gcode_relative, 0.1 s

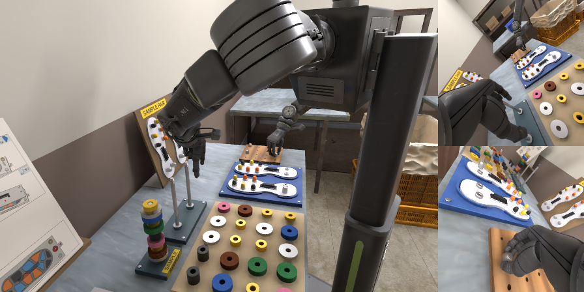R 355 -252 26, 0 0 -100, 26 96 0, 15, tips 13 24 105, 20 52 106, 5 52 105, -8 33 56, -18 33 50. L 263 342 238, 0 0 -100, -54 84 0, 38, tips 13 -5 104, 12 -73 105, 5 -36 63, -9 -33 55, -18 -33 50. Base. Camera -195 779 572, 61 -69 -40, -76 -65 -3

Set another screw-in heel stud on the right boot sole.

T1 G91 G1 X-0.3 Y0.2 Z3.1 A0.0 B0.0 C0.0 S0.2
T1 M100 (thumb) 0.0 3.4 -2.0
T1 M100 (index) 0.1 -2.0 -1.3
T1 M100 (middle) 0.0 -1.7 -1.1
T1 M100 (little) 1.0 0.0 0.0
T2 G91 G1 X0.0 Y0.0 Z0.0 A0.0 B0.0 C0.0 S37.5
